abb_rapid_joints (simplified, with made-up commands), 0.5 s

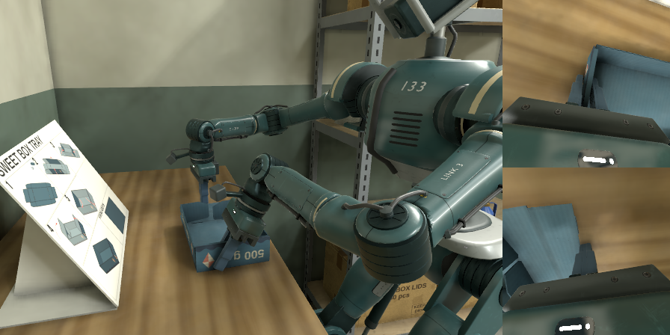R joints 53 56 -57 94 -111 96 26, 463 -348 13, -3 -6 -100, 10 -99 6, 0. L joints 65 17 -83 100 -143 88 81, 492 7 17, 50 0 -86, 0 -100 0, 14. Torso joints 337. Base. Camera 618 656 410, -27 -92 -29, -96 28 0
T_ROB_R: MoveAbsJ [53.5,56.2,-56.7,94.4,-111.2,96.4,25.9], v10, fine, tool0;
T_ROB_R: g_MoveTo 0.0;
T_ROB_L: MoveAbsJ [65.0,17.0,-83.2,100.4,-143.2,88.4,80.7], v10, fine, tool0;
T_ROB_L: g_MoveTo 14.1;
Set_torso [336.6];
Set_base [0.0,0.0,0.0];

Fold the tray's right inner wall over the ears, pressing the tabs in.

T_ROB_R: MoveAbsJ [45.4,65.8,-53.5,108.9,-117.4,79.0,33.9], v150, fine, tool0;
T_ROB_R: g_MoveTo 0.1;
T_ROB_L: MoveAbsJ [64.6,17.0,-83.6,99.3,-143.3,87.3,80.3], v10, fine, tool0;
T_ROB_L: g_MoveTo 14.6;
Set_base [-0.1,0.1,0.0];
